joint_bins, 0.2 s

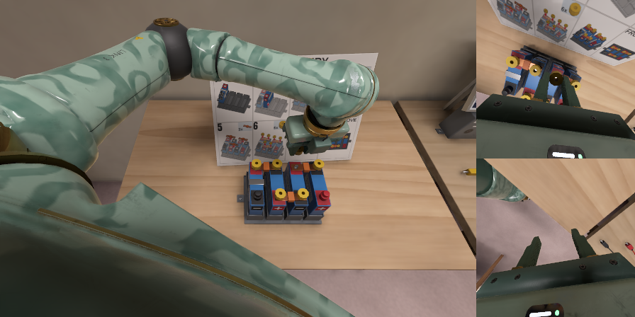R joints 62 68 -64 116 -139 110 103, 402 -342 187, 1 0 -100, 100 -7 1, 60. L joints 82 19 -88 105 111 -121 166, 426 54 194, 13 12 -98, 64 -77 -1, 24. Torso joints 385. Base. Camera 109 35 607, 45 27 -85, 52 -86 0

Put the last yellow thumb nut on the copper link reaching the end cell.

128 128 128 128 128 128 128 140 118 122 126 122 116 133 128 33 128 128 128 128
